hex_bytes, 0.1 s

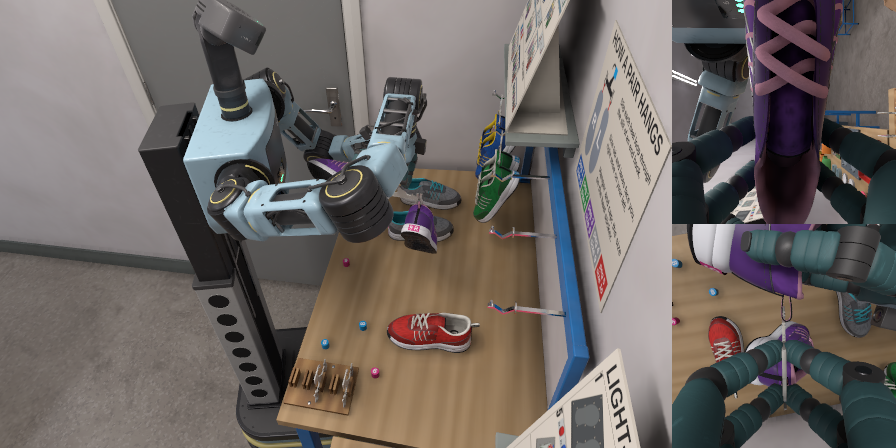R 66 679 869, -5 99 9, 40 -6 91, 0, tips 19 -6 131, 19 6 130, -19 7 130, -19 -6 130. L -28 699 905, -60 0 -80, 0 100 0, 32, tips 18 25 129, 19 -23 129, -19 -22 129, -19 24 130. Base. Camera 1835, -8 67 73, 99 12 0

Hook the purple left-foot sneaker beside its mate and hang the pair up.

7FB7FB800800800800FEA8008008008008008008008008008008008007FB801804800800800D838008008008008008008008008008008008007FC7FD7FD
